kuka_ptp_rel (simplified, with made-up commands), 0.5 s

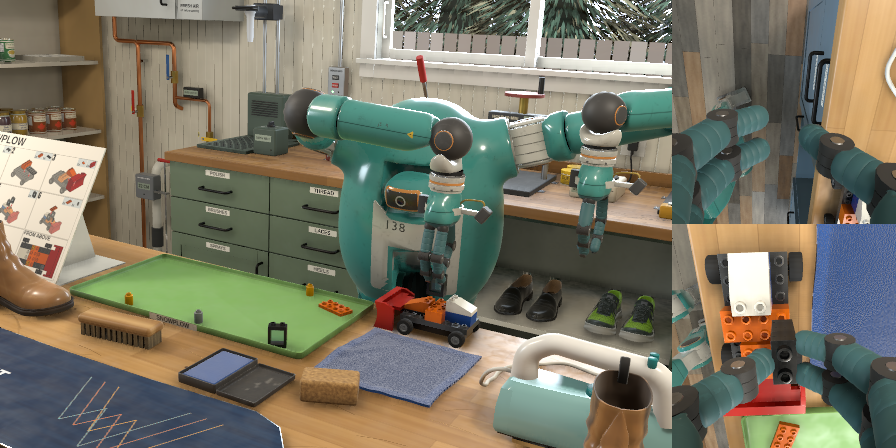R joints 112 24 -83 72 105 -87 89, 480 58 123, 1 -2 -100, 95 -32 2, 10, tips 0 -13 145, 12 14 146, -12 13 147. L joints 106 89 -83 113 -70 89 25, 401 314 172, 0 0 -100, 94 -35 0, 18, tips 0 18 146, 12 -18 147, -12 -16 147. Torso joints 478. Base. Camera 1728 71 541, -95 -15 -26, -17 99 4

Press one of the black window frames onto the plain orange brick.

R: PTP_REL {A1 -0.68, A2 -0.63, A3 -0.87, A4 0.66, A5 -1.35, A6 0.86, A7 0.90}
R: GRIP(0.0)
L: GRIP(18.6)
